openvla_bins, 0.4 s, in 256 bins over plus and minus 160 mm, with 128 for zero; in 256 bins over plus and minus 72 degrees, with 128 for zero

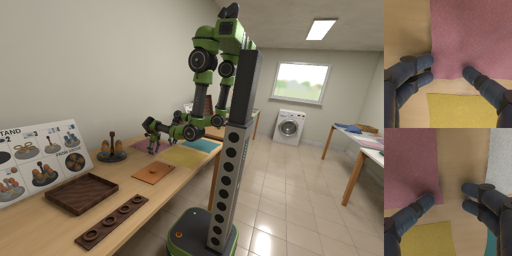R -164 126 1547, -8 95 31, 45 -24 86, 32, tips 0 -25 146, 12 24 147, -12 24 146. L -276 173 1326, -11 96 26, 44 -19 88, 34, tips 0 26 145, 12 -25 146, -12 -25 146. Base. Camera 1381, 11 -96 -26

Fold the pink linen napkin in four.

119 100 124 122 145 136 76 128 125 128 128 130 128 128 130 128 120 101 126 130 112 124 77 128 130 128 128 125 128 128 126 128 128 128 128
